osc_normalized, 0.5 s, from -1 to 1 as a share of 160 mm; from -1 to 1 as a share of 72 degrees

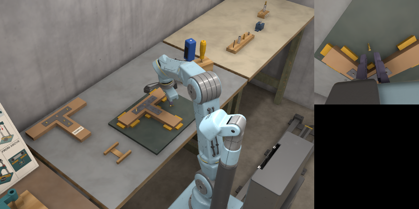R 433 -193 42, -8 -13 -99, -87 49 1, 16. Base. Camera -303 810 1107, 47 -58 -66, -77 -63 1

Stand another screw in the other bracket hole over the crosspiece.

[0.011, 0.004, -0.065, -0.199, 0.114, -0.007, 0.56, 0.000, 0.000, 0.000]
